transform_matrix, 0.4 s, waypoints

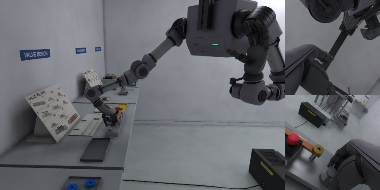R 448 -377 73, 0 -1 -100, -81 59 0, 20, tips 15 28 124, 22 64 125, 5 63 125, -11 40 66, -27 38 60. L 244 277 573, 76 -17 62, 61 -13 -78, 96, tips 15 12 123, 26 -105 124, 5 -106 125, -16 -106 122, -40 -102 103. Base. Camera 916 700 545, -53 -81 -24, -84 55 1
right matrix: -0.589 -0.808 -0.002 0.448 -0.808 0.589 -0.008 -0.377 0.007 -0.003 -1.000 0.073; gripper: 0.020; thumb: 0.015 0.028 0.124; index: 0.022 0.064 0.125; middle: 0.005 0.063 0.125; ring: -0.011 0.040 0.066; little: -0.027 0.038 0.060
left matrix: -0.220 0.608 0.763 0.244 -0.976 -0.133 -0.175 0.277 -0.005 -0.783 0.622 0.573; gripper: 0.096; thumb: 0.015 0.012 0.123; index: 0.026 -0.105 0.124; middle: 0.005 -0.106 0.125; ring: -0.016 -0.106 0.122; little: -0.040 -0.102 0.103
base: 0.000 0.000 0.000

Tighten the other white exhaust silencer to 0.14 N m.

right matrix: -0.988 -0.152 0.002 0.448 -0.152 0.988 0.000 -0.377 -0.002 0.000 -1.000 0.073; gripper: 0.004; thumb: 0.016 0.037 0.122; index: 0.022 0.060 0.124; middle: 0.005 0.059 0.124; ring: -0.011 0.040 0.064; little: -0.027 0.038 0.058
left matrix: -0.219 0.601 0.768 0.244 -0.976 -0.132 -0.175 0.277 -0.004 -0.788 0.616 0.573
base: 0.000 0.001 0.000
